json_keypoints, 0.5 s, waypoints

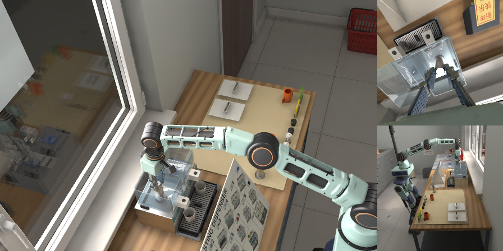R 743 34 237, 9 1 -100, 14 99 2, 29. Base. Camera 203 801 1583, 30 -59 -75, -93 -36 -8
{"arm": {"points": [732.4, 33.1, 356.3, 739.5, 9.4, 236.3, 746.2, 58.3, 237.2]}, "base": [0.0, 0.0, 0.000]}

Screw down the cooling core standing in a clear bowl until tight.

{"arm": {"points": [731.9, 32.5, 356.6, 722.5, 23.7, 235.2, 763.0, 41.8, 238.9]}, "base": [0.0, -0.2, 0.000]}
